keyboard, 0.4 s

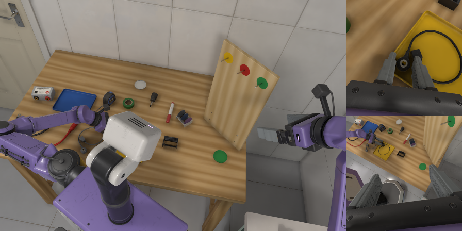R 310 560 398, -35 73 59, 88 4 47, 94. L -194 1131 756, 71 68 16, 21 0 -98, 34. Base. Camera 1157, 6 80 60, 100 -7 0

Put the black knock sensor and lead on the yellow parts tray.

L> a24 r36 s6 z31
